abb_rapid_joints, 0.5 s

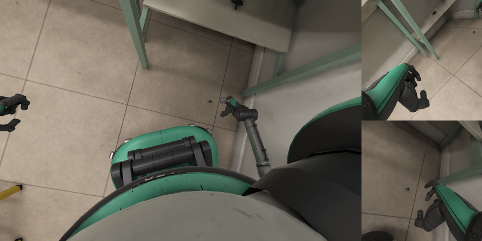R joints -12 6 16 98 6 -42 35, 258 -356 222, -22 24 -95, 67 -67 -33, 57, tips 17 28 107, 25 121 111, 4 80 113, -9 40 66, -21 39 60. L joints -32 44 38 126 84 -50 -50, 378 368 480, 1 -1 -100, -77 64 -1, 16, tips 17 -25 106, 17 -69 108, 7 -44 74, -10 -40 66, -21 -39 59. Torso joints 6. Base. Head -15 59. Camera 260 -16 944, 0 -14 -99, -22 -97 13
T_ROB_R: MoveAbsJ [-12.4,5.6,15.5,97.5,5.8,-41.8,35.4], vmax, fine, tool0;
T_ROB_R: g_MoveTo 57.3;
T_ROB_R: Set_thumb [17.5,27.9,106.6];
T_ROB_R: Set_index [24.6,120.7,111.2];
T_ROB_R: Set_middle [4.5,79.7,113.3];
T_ROB_R: Set_ring [-9.5,39.8,65.8];
T_ROB_R: Set_little [-21.4,39.3,59.8];
T_ROB_L: MoveAbsJ [-31.6,44.2,38.4,125.8,83.6,-50.4,-50.1], vmax, fine, tool0;
T_ROB_L: g_MoveTo 15.7;
T_ROB_L: Set_thumb [17.2,-25.5,106.1];
T_ROB_L: Set_index [17.0,-68.6,107.6];
T_ROB_L: Set_middle [6.5,-43.8,74.0];
T_ROB_L: Set_ring [-9.9,-39.9,66.1];
T_ROB_L: Set_little [-21.3,-39.2,59.5];
Set_torso [5.6];
Set_base [0.0,0.0,0.0];
Set_head [-15.0,58.7];

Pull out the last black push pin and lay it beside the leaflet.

T_ROB_R: MoveAbsJ [-12.4,5.6,15.5,97.6,5.8,-41.8,35.4], vmax, fine, tool0;
T_ROB_R: g_MoveTo 69.1;
T_ROB_R: Set_thumb [16.8,28.1,106.7];
T_ROB_R: Set_index [25.4,133.2,105.7];
T_ROB_R: Set_middle [4.4,91.0,119.7];
T_ROB_R: Set_ring [-9.5,39.7,65.7];
T_ROB_R: Set_little [-21.3,39.3,59.9];
T_ROB_L: MoveAbsJ [-31.6,44.2,38.3,125.8,83.6,-50.4,-50.2], vmax, fine, tool0;
T_ROB_L: g_MoveTo 15.6;
T_ROB_L: Set_thumb [17.1,-25.7,106.1];
T_ROB_L: Set_index [17.0,-68.5,107.6];
T_ROB_L: Set_middle [6.5,-43.8,73.4];
T_ROB_L: Set_ring [-10.0,-39.8,66.1];
T_ROB_L: Set_little [-21.0,-39.2,59.5];
Set_base [77.4,-37.0,0.0];
